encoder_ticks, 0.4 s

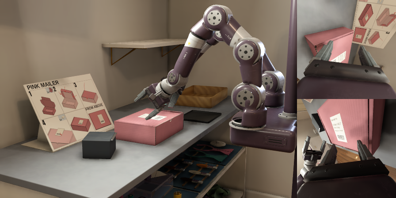R joints 6 33 14 89 -127 -61 -37, 507 -79 944, 4 70 -71, -4 -71 -70, 64. L joints 2 2 30 120 -20 -24 -78, 505 171 958, 76 -12 -64, 63 -9 77, 81. Torso joints 631. Base. Camera -263 1520 1303, 47 -86 -19, -88 -48 0
2117,2422,2202,3061,605,1352,1626,64,2068,2073,2394,3418,1818,1775,1162,81,631,0,0,2048

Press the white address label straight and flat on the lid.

2240,2416,2168,3025,521,1231,1621,94,2192,2111,2273,3431,1502,1799,1389,94,631,0,0,2048
